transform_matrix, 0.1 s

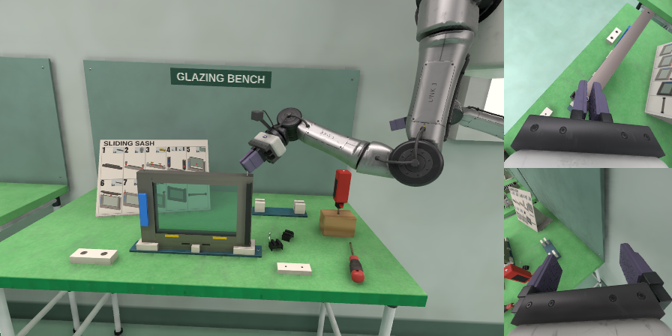R 329 -116 366, 85 40 -34, 42 -91 0, 94. L 296 571 273, 1 79 -61, 100 -1 0, 8. Base. Camera -320 907 455, 84 -48 -26, -49 -87 4
right matrix: 0.309 0.422 0.852 0.329 0.145 -0.906 0.397 -0.116 0.940 0.001 -0.341 0.366; gripper: 0.094
left matrix: 0.004 1.000 0.008 0.296 0.615 -0.008 0.789 0.571 0.789 0.001 -0.615 0.273; gripper: 0.008
base: 0.000 0.000 0.000

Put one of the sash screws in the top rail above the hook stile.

left matrix: 0.004 1.000 0.007 0.296 0.615 -0.008 0.789 0.571 0.789 0.001 -0.615 0.269; gripper: 0.000
